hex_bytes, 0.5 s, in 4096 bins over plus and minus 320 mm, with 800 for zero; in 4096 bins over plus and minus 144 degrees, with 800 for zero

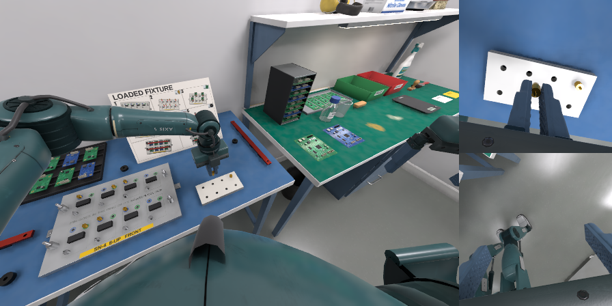R 420 265 200, 0 100 0, 96 0 -29, 110. L -62 450 345, 0 100 0, 90 0 44, 11. Base. Camera 533, 0 72 70, 100 0 0

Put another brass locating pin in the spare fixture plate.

8008008008008008000009D7561764800800800FFF800800800
